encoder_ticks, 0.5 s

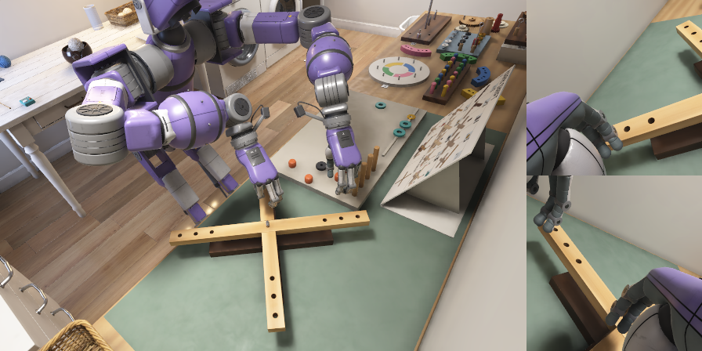R joints 136 39 -114 124 58 -85 113, 493 -130 126, -1 0 -100, 92 -40 -1, 45, tips 15 17 124, 24 77 125, 7 77 125, -10 40 66. L joints 124 24 -101 82 82 -47 30, 618 -10 132, -5 -6 -100, -83 56 1, 44, tips 15 -17 125, 23 -77 125, 6 -77 125, -10 -40 66. Torso joints 386. Base. Camera 876 -542 736, -49 52 -70, 79 61 -10
3593,2495,755,3463,2706,1083,3334,45,15,17,124,24,77,125,7,77,125,-10,40,66,3458,2324,904,2977,2980,1509,2390,44,15,-17,125,23,-77,125,6,-77,125,-10,-40,66,386,0,0,2048

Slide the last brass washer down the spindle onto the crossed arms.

3552,2320,785,3352,2679,1198,3204,45,16,16,124,24,77,125,7,77,125,-10,40,66,3486,2488,881,3079,2906,1486,2500,44,15,-18,125,23,-77,125,6,-76,125,-10,-40,66,385,0,0,2048
